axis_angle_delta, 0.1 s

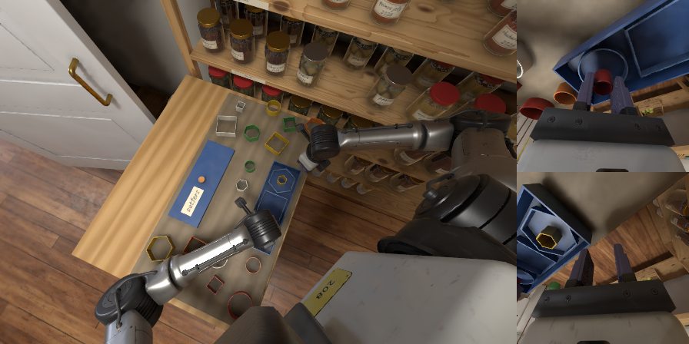R 274 -338 93, 0 0 -100, -8 -100 0, 35. L 221 -68 73, 0 0 -100, -26 -97 0, 29. Base. Camera 199 -35 795, 23 -21 -95, -67 -74 0

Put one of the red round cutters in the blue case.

right position: 0.0 0.0 0.0; rotation: -0.82 -0.58 -0.04 0.1
left position: 0.0 0.0 -2.0; rotation: -0.78 -0.61 0.15 0.1; gripper: 1.6
